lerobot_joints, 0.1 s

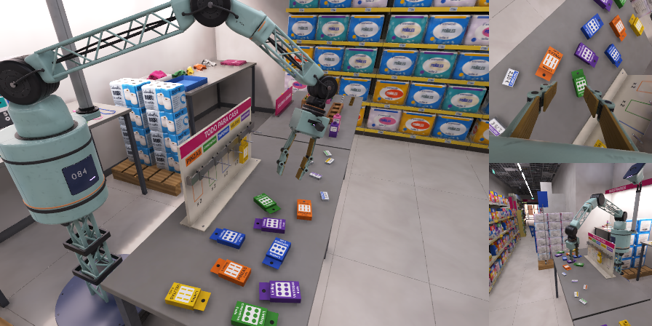R joints -29 68 62 -13 70 91, 847 370 995, -19 -35 -92, -79 -51 35, 74. Torso joints 340. Base. Camera 1067 -562 1574, -36 79 -50, 91 41 -1
{"j1.pos": -29.0, "j2.pos": 67.6, "j3.pos": 62.5, "j4.pos": -13.2, "j5.pos": 70.3, "j6.pos": 90.9, "grip.pos": 42, "t1.pos": 339.9, "forward.pos": 0.0, "left.pos": 0.0, "turn_left.pos": 0.0}

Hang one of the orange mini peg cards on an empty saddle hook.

{"j1.pos": -29.6, "j2.pos": 67.4, "j3.pos": 65.3, "j4.pos": -23.7, "j5.pos": 62.5, "j6.pos": 109.8, "grip.pos": 42, "t1.pos": 339.9, "forward.pos": 0.0, "left.pos": 0.0, "turn_left.pos": 0.0}
